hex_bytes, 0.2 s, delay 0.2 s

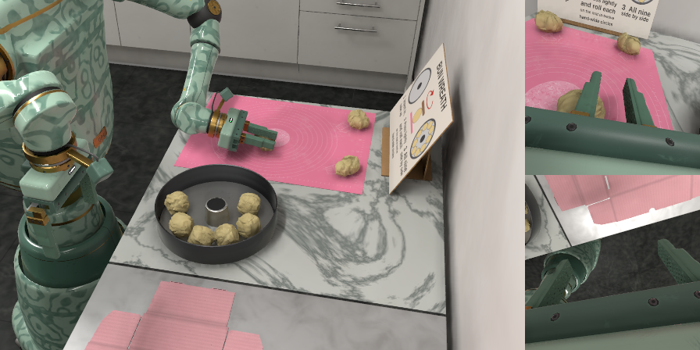R -288 657 677, 0 100 0, -26 0 -97, 110. L 19 918 1235, 96 22 -16, -17 1 -99, 30. Base. Camera 964, 0 64 77, 100 0 0

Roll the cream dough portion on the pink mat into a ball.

80080080080080080000081362785F800800800BAD800800800
